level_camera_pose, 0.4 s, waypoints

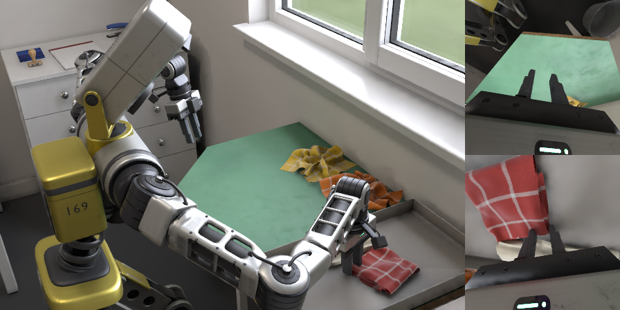R 229 855 950, 7 100 7, -73 10 -68, 26. L -150 743 1391, 21 97 -14, 49 2 87, 30. Base. Camera 875, -3 50 86, 100 5 0
R557714487507600507427510432026 L463686598521597486549502587030 B500500500

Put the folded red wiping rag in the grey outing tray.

R557709488507600507427510432026
